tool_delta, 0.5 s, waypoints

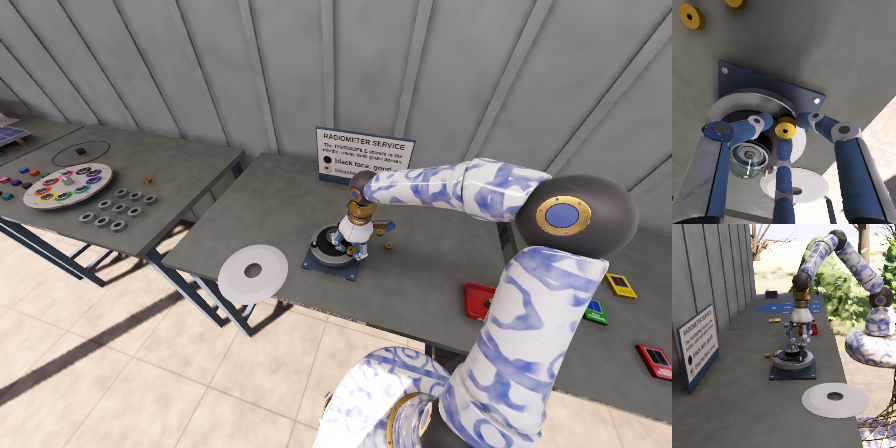R 46 581 423, -8 99 8, -48 3 -87, 31, tips 0 -23 147, 21 11 147, -21 11 147. Base. Head 17 48. Camera 672, 0 74 67, 100 0 0

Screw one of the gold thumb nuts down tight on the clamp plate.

R500501503500500438501t500501500i500500500m500500500 B500500500 E499500
